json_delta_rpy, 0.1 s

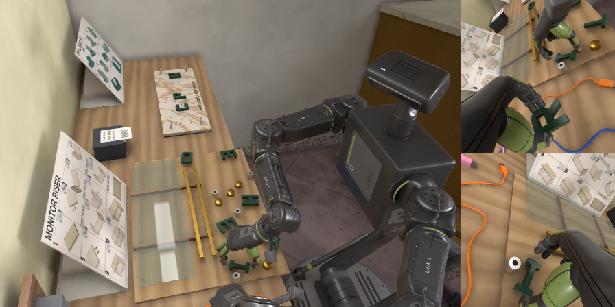R 486 112 48, 0 1 -100, 92 -39 0, 70, tips 15 4 124, 24 89 125, 6 89 125, -10 40 66, -22 39 59. L 538 297 113, 0 0 -100, -26 97 0, 36, tips 15 -21 124, 24 -72 125, 7 -72 125, -10 -42 56, -22 -42 51. Base. Camera 651 720 984, -16 -74 -65, -98 20 1

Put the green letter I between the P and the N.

{"right": {"position": {"x": 0.3, "y": 0.5, "z": -3.7}, "grip": 0.72}, "left": {"grip": 0.22}}
